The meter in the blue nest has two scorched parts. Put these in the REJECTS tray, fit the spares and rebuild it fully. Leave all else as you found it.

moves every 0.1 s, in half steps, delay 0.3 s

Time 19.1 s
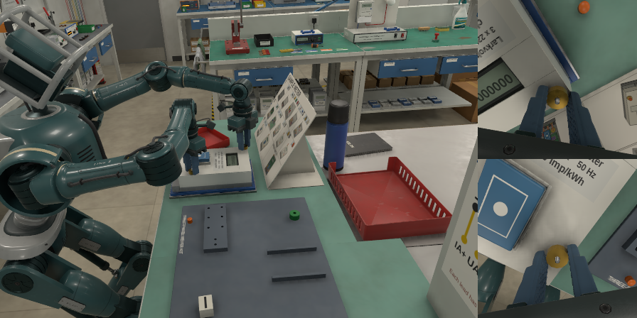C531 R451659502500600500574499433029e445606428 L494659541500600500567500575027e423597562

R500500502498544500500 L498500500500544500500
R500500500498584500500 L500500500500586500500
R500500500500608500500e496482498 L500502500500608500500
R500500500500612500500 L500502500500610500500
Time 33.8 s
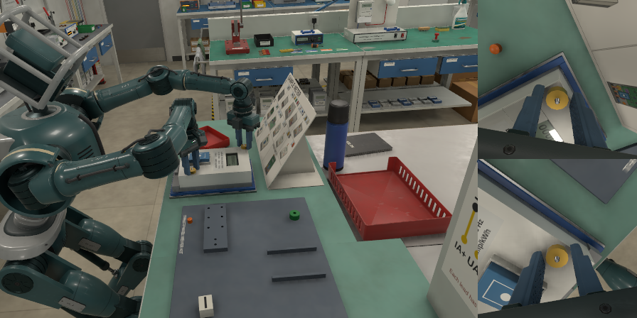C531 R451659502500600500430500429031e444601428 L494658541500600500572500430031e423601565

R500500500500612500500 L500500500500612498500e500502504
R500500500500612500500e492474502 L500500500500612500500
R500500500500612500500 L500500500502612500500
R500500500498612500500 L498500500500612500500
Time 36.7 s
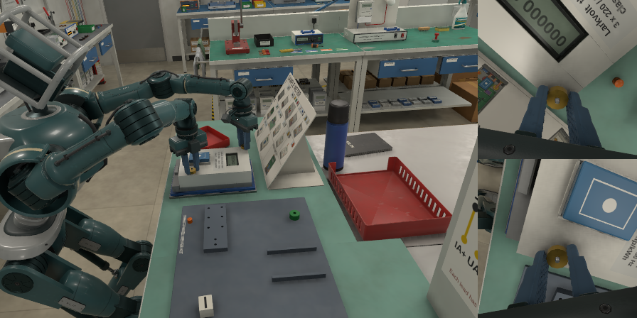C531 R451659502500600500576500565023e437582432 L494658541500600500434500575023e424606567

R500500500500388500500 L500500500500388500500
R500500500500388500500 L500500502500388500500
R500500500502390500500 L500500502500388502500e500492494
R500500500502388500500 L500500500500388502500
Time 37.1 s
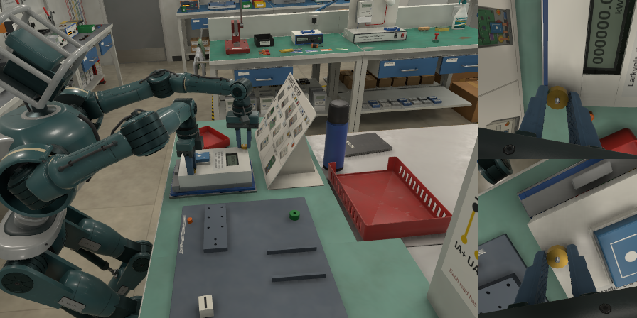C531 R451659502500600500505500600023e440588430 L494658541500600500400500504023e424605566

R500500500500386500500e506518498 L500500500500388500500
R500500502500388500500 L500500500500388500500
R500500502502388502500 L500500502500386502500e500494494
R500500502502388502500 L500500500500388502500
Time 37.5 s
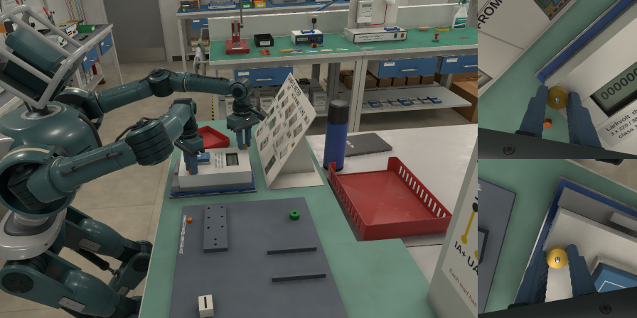C531 R451659502500600500432500573023e442593429 L494658541500600500427500431023e423604566

R500500502502388500500 L500500500500388500500
R500500502502388500500 L500500500500388500500e498494498
R500500502502388502500 L500500500500388500500
R498500502502388502500e502512500 L500500500500388500500e498490496
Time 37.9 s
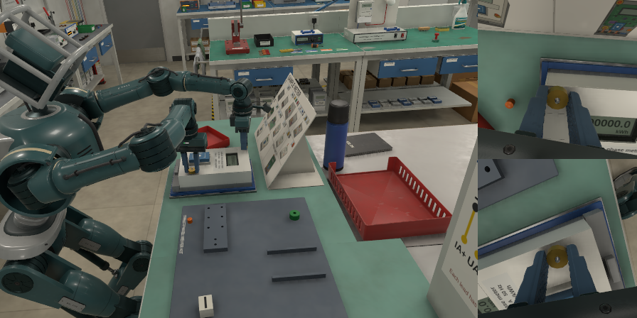C531 R451659502500600500400500501023e443597428 L494658541500600500499500400023e423603565

R498500502500388502500 L500500500500388500500
R498500502500388500500 L500500500500388500500
R498500502502388502500 L500500500500388500500e498494498
R498500502500386502500 L500500500500388500500
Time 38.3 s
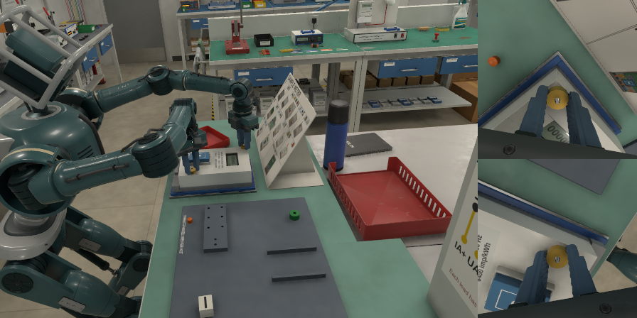C531 R451659502500600500430500429023e444601428 L494658541500600500572500431023e423602565

R498500502500386502500 L502500500500388500500e496488494
R498500500502388500500 L502500502500388500500
R498500500502388500500 L502500502500388500500
R498500500500396502500 L502500502500396500500
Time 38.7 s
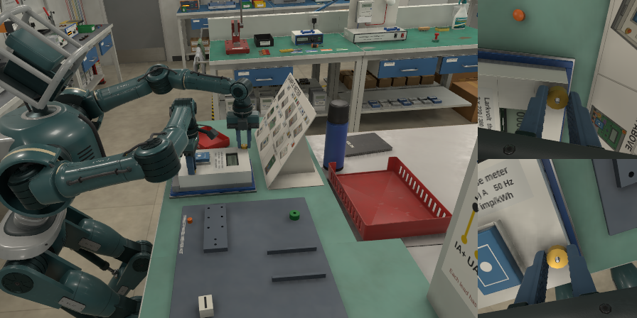C531 R452659502500600500503500400023e445604428 L494658541500600500600500503023e423600564

R498500500500432502500 L502500502500430498500e500492496
R498498500500474502510 L502498502500472498510
R498498500500496502508 L502498502500496500508
R500498500500500500500
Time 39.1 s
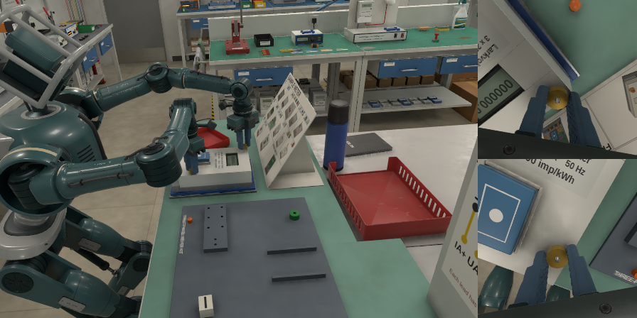C531 R451659502500600500571500429023e446607428 L494658541500600500571500571023e423599563

R500500500
R500500500500508500500e498490498 L500500500500508500500
R500500500500544500500 L500500500500544500500
R500500500498586500500 L500500500500584500500
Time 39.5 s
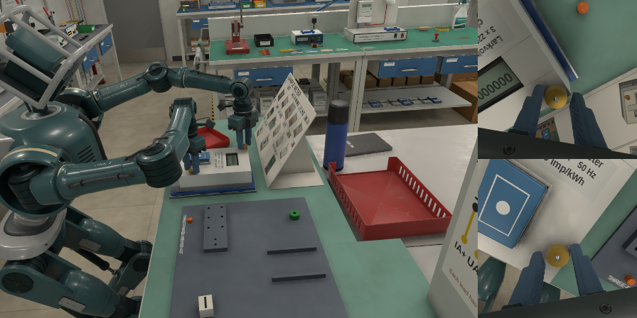C531 R451659502500600500574500433031e446607428 L494658541500600500567500574031e423598562

R500500500500608500500 L500500500500608500500
R500500500500612500500 L500500500500612500500e498506506
R500500500500612500500 L500502500500612500500
R500500500500612500500 L500500500500612500500e498504504
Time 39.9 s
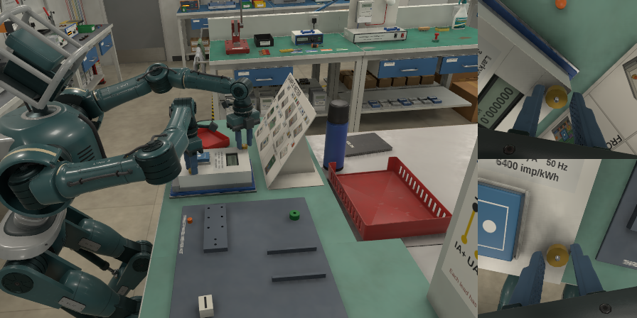C531 R451659502500600500542500409031e445605428 L494658541500600500590500543031e423599563

R500500500500612500500 L500500500500612500500
R500500500500612500500 L500500500500612500500
R500500500500612500500e496480502 L498502500500612500500e500504504
R500500500500612500500 L500502500500612500500
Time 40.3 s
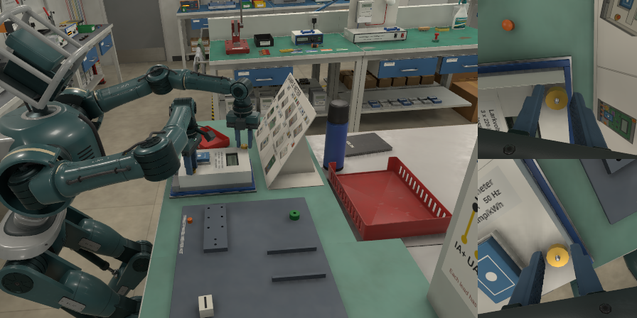C531 R451659502500600500463500407031e445603428 L494658541500600500593500464031e423601564

R500500500500612500500 L500498500500612500500
R500500500500612500500 L500500500500612500500e500504502
R500500500500612500500 L500500500500612500500
R500500500500610500500 L500500500500610500500
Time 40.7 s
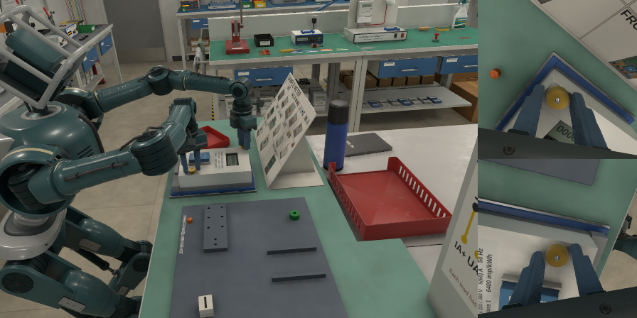C531 R451659502500600500407500462031e444600428 L494658541500600500538500408031e423602565

R500500500498612500500e492474504 L500500500500612500500
R500500500500612500500 L500500500500612500500
R500500500500612500500 L500500500500612500500e500504500
R500500498500612500500 L500502500500612498500
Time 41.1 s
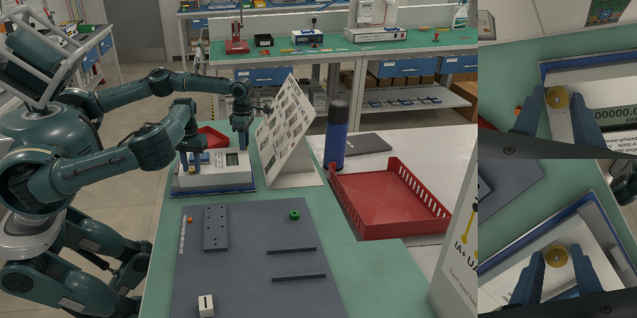C531 R451659502500600500409500541031e443597428 L494658541500600500460500408031e423603565

R500500500500610500500 L500500500500610498500
R500500500498612500500 L500500500500612500500e500500498
R500500500498612500500 L500500498500612500500
R500500500500612500500 L500500498500612500500
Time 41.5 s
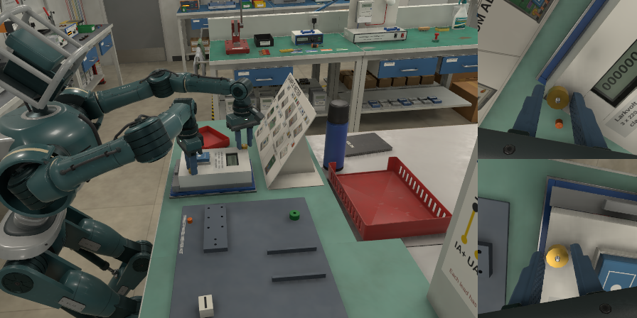C531 R451659502500600500466500594031e441592429 L494658541500600500406500465031e424605566

R500500500500612500500 L500500502500612500500
R500500500500612500500e485470511 L500500500500612500500e500502502
R500500500500612500500 L500500500500612498500
R500500500500604500500 L500500500500606498500
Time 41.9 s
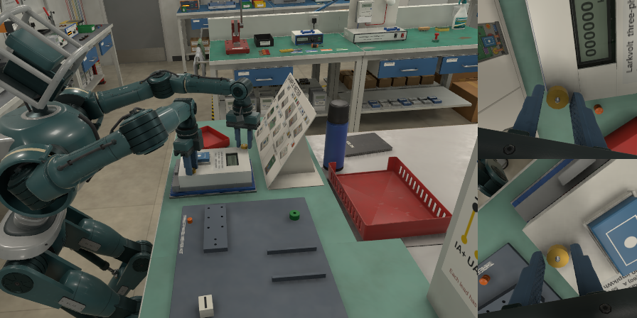C531 R451659502500600500544500590031e440587430 L494658541500600500410500544031e424606566

R500500500500568500500 L500502500500568500500
L500500500500526500500
hold
R500500500500500500469 L500500500500500500469
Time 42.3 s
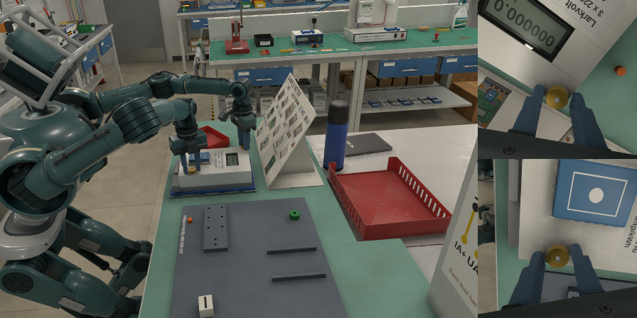C531 R451659502500600500594500535031e437581432 L494658541500600500465500594031e424607567

hold
hold
hold
hold
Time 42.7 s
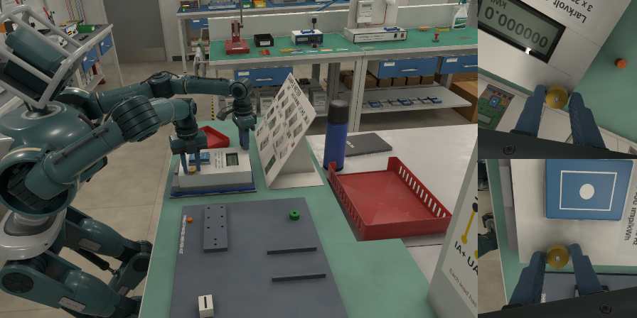C531 R451659502500600500595500530026e436581433 L494658541500600500469500595024e424607567

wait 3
L498500500
hold
hold
R500500500500454500500 L498500500500454500500e498490500
R500500500500406500500 L498500500500406500500
R500500500500386500500 L498500500500386500500
R500500500500386500500 L498500500500384502500
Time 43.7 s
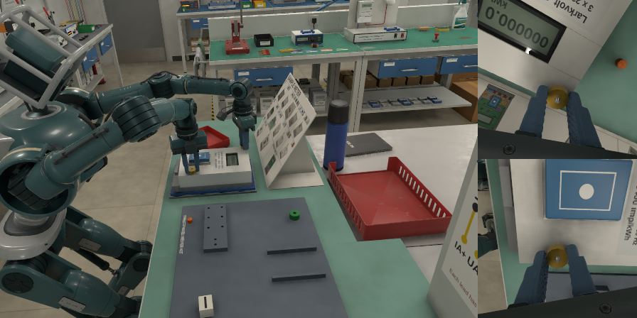C531 R451659502500600500595500530023e436581433 L494658541500600500469500595023e424607567

R500500500500384500500 L498500500500384502500e500494496
R500500500500384500500 L498500500500382500500
R500500500500386500500 L498500500500384502500
R500500500500384500500e508520494 L498500500500384502500e500494496
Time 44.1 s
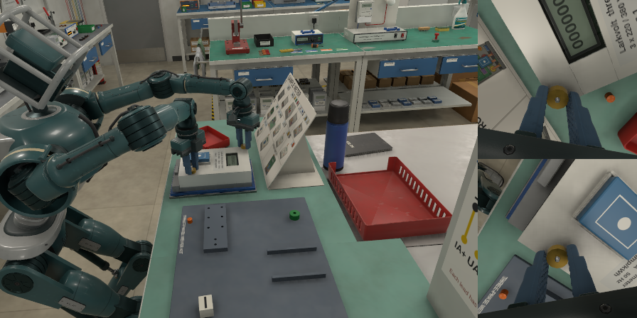C531 R451659502500600500551500586023e439586431 L494658541500600500414500551023e424606567

R500500500500384500500 L498500500500384500500
R500500500500384500500 L498500500500386502500
R500500500500384502500 L500500500500384502500e498496494
R500500500500384502500 L500500500500384500500
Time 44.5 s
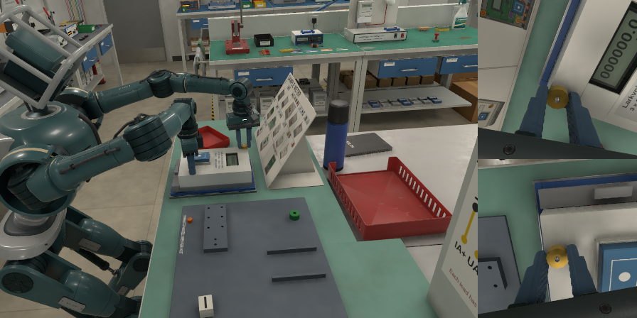C531 R451659502500600500470500596023e441591429 L494658541500600500405500470023e423605566

R500500502502384500500 L500500500500384500500e498490496
R500500502502384500500 L500500500498384500500
R500500502502384502500e504514498 L500500500500384500500
R500500502500386502500 L500500500500384500500
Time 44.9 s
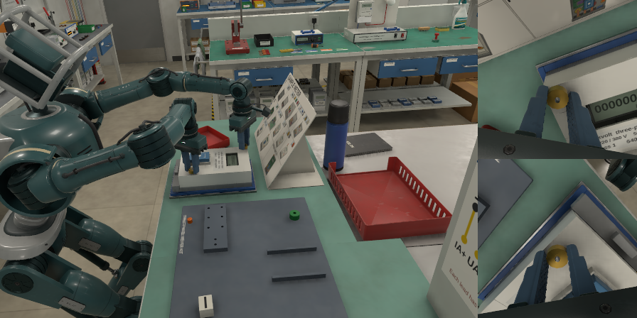C531 R451659502500600499410500543023e443596429 L494658541500600500458500409023e423603566

R500500500502384502500 L500500500498384500500e498492498
R500500500502384502500 L500500500498384500500
R500500500500384500500 L500500500500384500500
R500500500500386500500 L500500502500386500500e498490498
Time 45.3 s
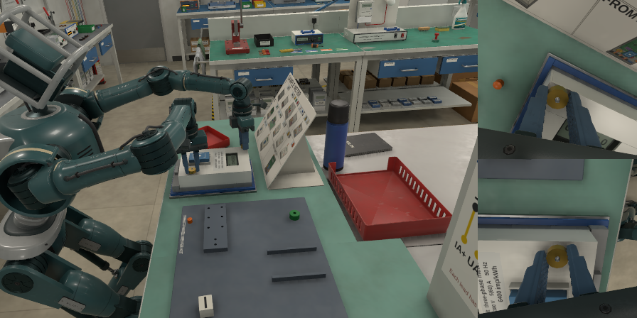C531 R451659502500600500408500462023e444599428 L494658541500600500539500408023e423602565

R498500500500384500500 L500500502500384500500
R498500500500384500500 L500500502500384500500
R498500500500384502500e502508500 L500500502500384500500e498492496
R500500500500392502500 L500500500500392500500
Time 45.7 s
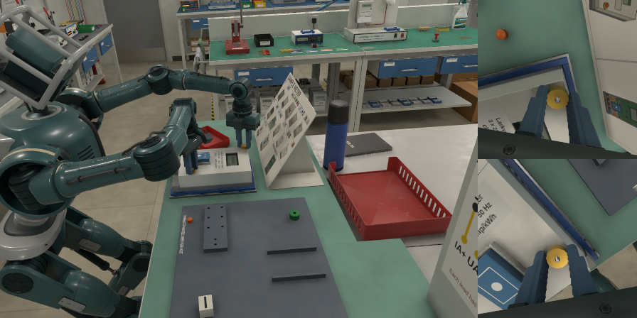C531 R451659502500600500466500406023e445603428 L494658541500600500594500466023e423601564

R500496502500430500500 L500498500500430500500
R500494502 L500494500
R500494500500496500500 L500494502500496500500
hold
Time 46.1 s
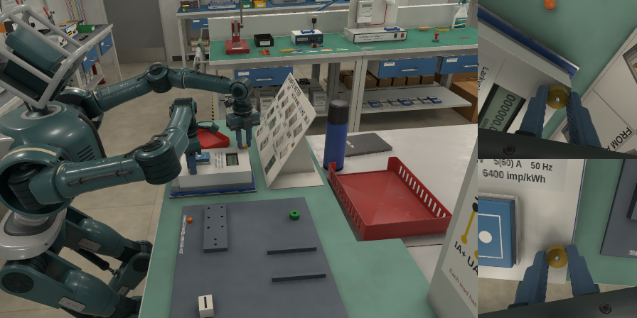C531 R451659502500600500545500411023e445605428 L494658541500600500589500546023e423599563

hold
L500500500
R500498500 L500498500
R500490500 L500490500
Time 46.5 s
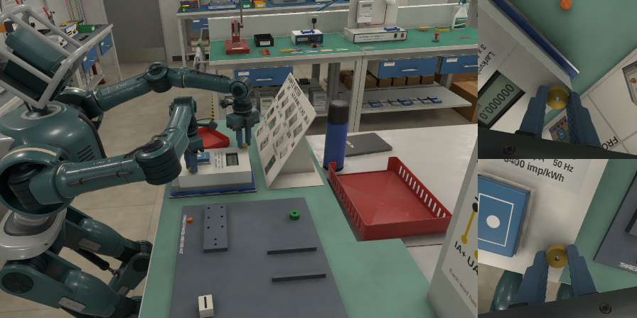C531 R451658502500600500556500417023e445605428 L494658541500600500583500556023e423599563

R500476500 L500476500
R498460498500502500500 L500458504500504500500
R498452492500506500500 L500452508500510500500
R499468478500514500500 L499470518500526500500
R500496462500522500500 L497498528500544500500e493496518
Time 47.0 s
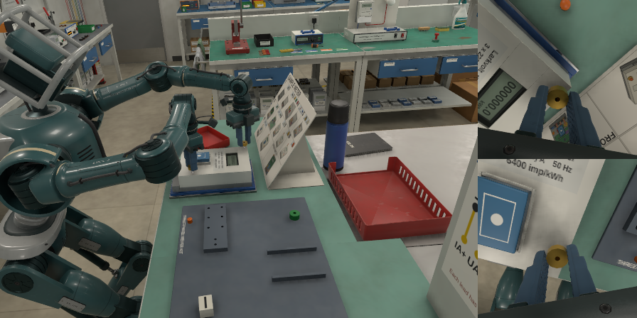C531 R451655502500600500555500417023e445604428 L494654541500600500583500556023e423598563

R500526450500528500500 L496530540500560500500e492508532
R499542442500534500500 L498550546500568500500e494518536
R497550438498536500500 L498560550500572500500
R497554438498536502500 L496560550500574500500
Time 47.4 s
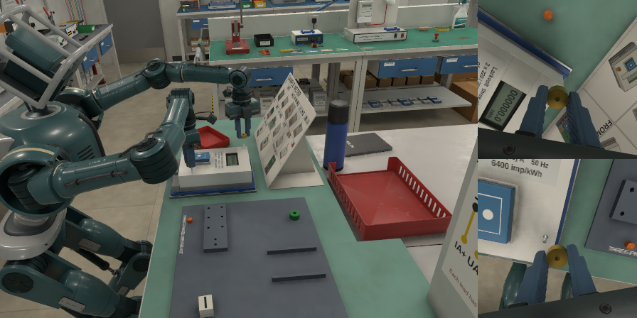C531 R451650497500600500545500411023e444602424 L493650546500600500594500535023e422596565

R499556442500534500500 L496560546500570500500
R499556448500532500500 L496562540502562500500
R498552462500522500500 L497558528502544500500
R497550476500514500500 L497550518500528500500
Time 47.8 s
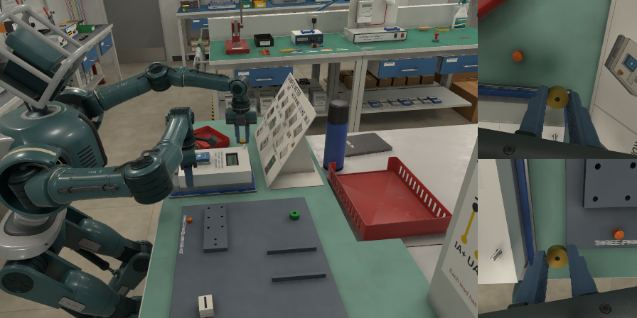C531 R451661484500600500521500402023e443606411 L492662556500600500599500484023e420601572

R501542488e498514494 L500540508500514500500
R500536496 L500534504
R500526500500500500500 L500526502
R498522500 L500522500
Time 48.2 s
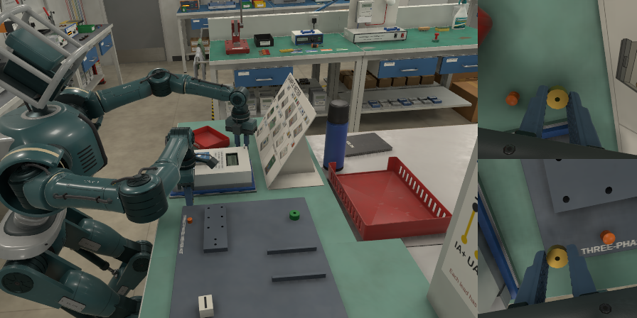C531 R450672477500600500506500400023e441612403 L492674561500600500590500456023e420607577

R500512500 L500512500
hold
hold
R500502500500500500513 L500504498500502500513
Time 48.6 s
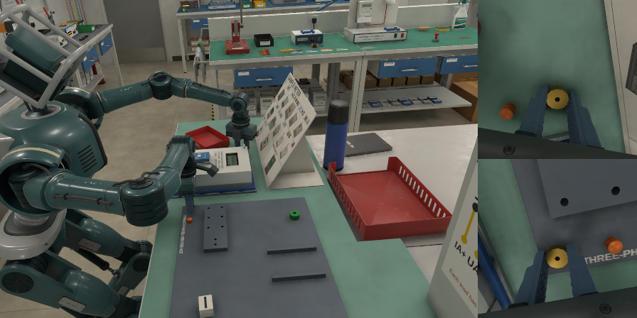C531 R450677476500600500506500400023e441614403 L492679562500600501590500456023e420610577

R502500500 L500502498e498492498
R502498500 L500500500
hold
hold
hold
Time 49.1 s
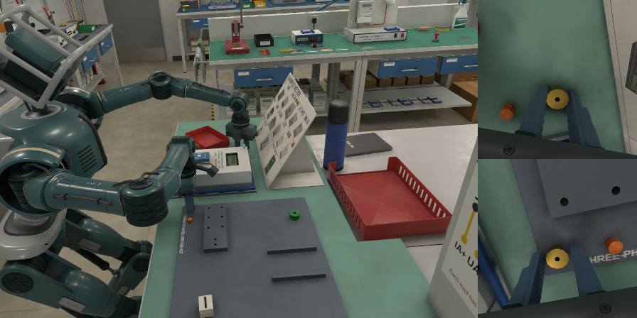C531 R450677476500600500506500400036e441614403 L492679562500600501589500455023e420610577

hold
hold
hold
R500488500 L500488498
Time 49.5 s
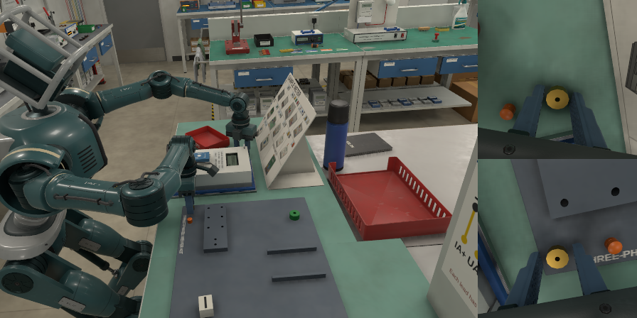C531 R451677476500600500506500400036e441614403 L492679562500600501589500455035e420610577

R500472502500502500500 L500474500
R502448506500510500500 L498450506
R503434512500524500500 L493434514
R507432524500550500500 L480426533
R508444536500574500500e506460536 L467428552
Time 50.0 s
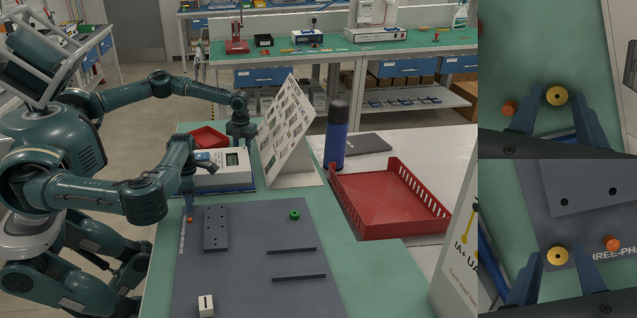C531 R451674477500600500505500400036e441613403 L492676562500600501589500455036e420608577

R510460543498588500500 L459434568e457458554
R512474545498592500534 L456438572e451462554
R514482545500594500500 L457444568498498502500e454470548
R514486547502594500500 L461450562
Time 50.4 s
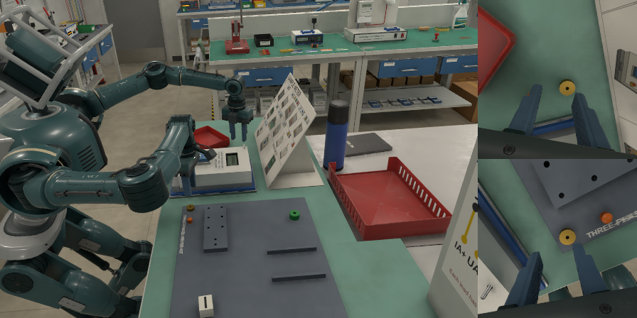C531 R452661481500600500472500404036e442606407 L488662568500600501589500455036e415601583

R512486545500592500500 L472464545
R512486545500592500500 L483476527
R512486545500592500500 L493490512
R514488545500594500500
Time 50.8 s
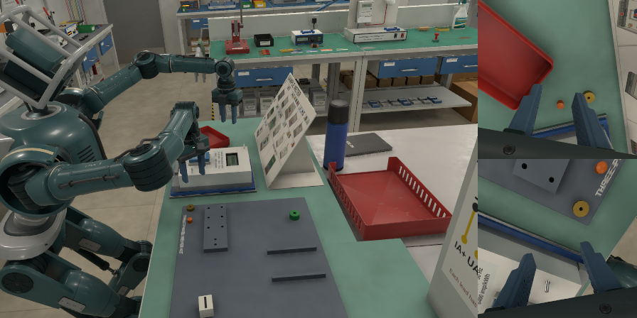C531 R454657491500600500419500442058e443601417 L479650582500600499590500455036e405594593

R512488545500594500500
R512486545500592498500e494474548
R512486545500592498500
R514486545498594500500
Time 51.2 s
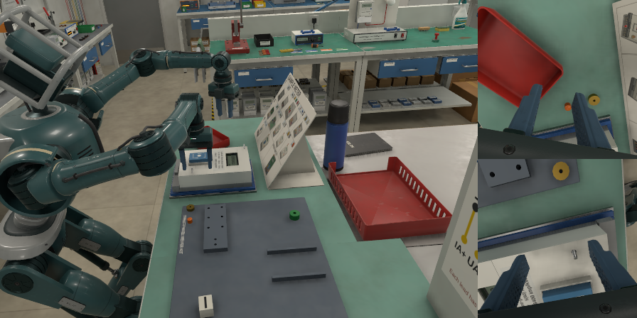C531 R457654500499600500400499505070e443598427 L476647585500600500590500455036e403593596

R514488545500594500500 L500500500
R512486545500592500500
R510486541500586498500
R510488537498576500500
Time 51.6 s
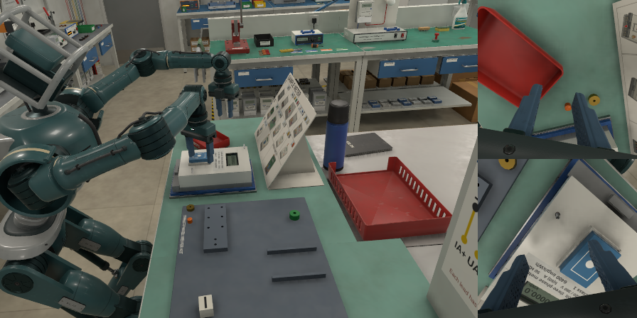C531 R459651510500600500425500566070e442593437 L476647585500600500590500455036e403593595

R509492528500556500500
R505496518500536500500
R502498506500518498500
hold
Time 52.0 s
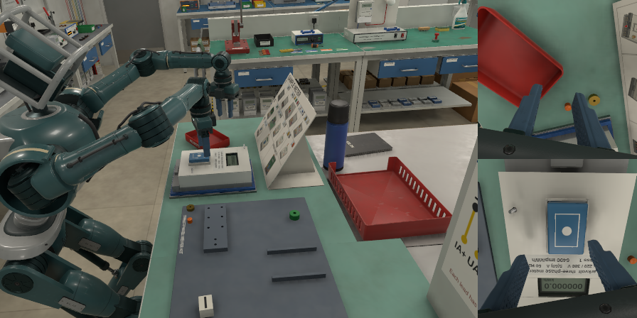C531 R462648518500600500478500597070e440591447 L476647585500600500590500455036e403593595

R500500500
hold
R500502500
R502512498
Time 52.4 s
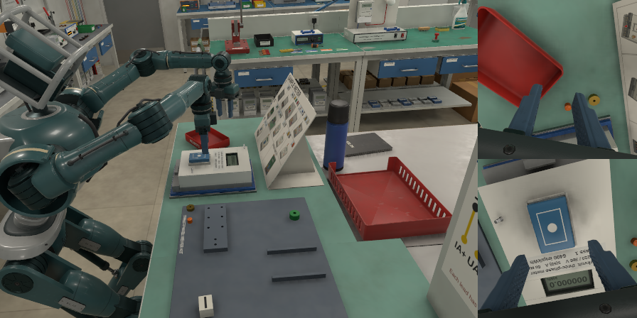C531 R462647521500600500495500600070e439590450 L476647585500600500590500455036e403593595

R502526498
R502542498500502500500
R502548498500502498500
R502544500
R500534500
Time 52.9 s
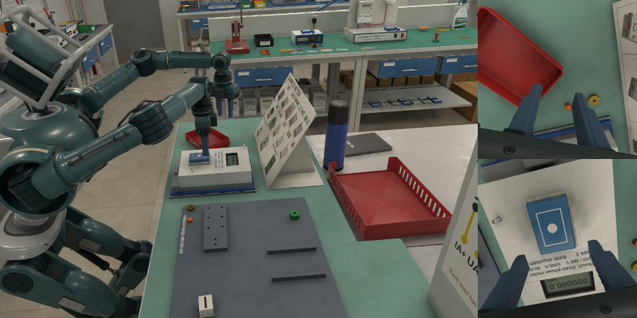C531 R463650520500600500494500600070e439592449 L476647585500600500590500455036e403593595

R500518500
R500506500
hold
R500500500500500500460
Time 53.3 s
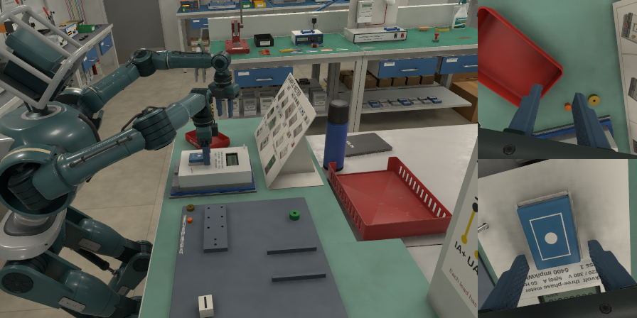C531 R463659520501600500495500600070e441595449 L476647585500600500590500455036e403593595

R500500500500500500460
R500500500500500500460
R500500500500500500460
R500500500500500500460
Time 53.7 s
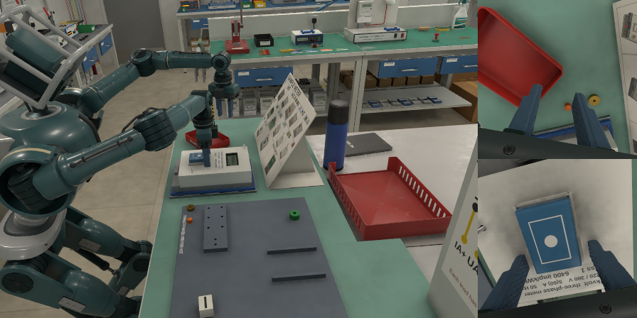C531 R463660520501600500495500600066e441596449 L476647585500600500590500455036e403593595

R500500500500500500490
R500500500500500500490
R500500500500500500490
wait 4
R500486500
R500470500 L500500498500502500497
R500444500 L498500490500506500500
R500426500 L497502474500512500500
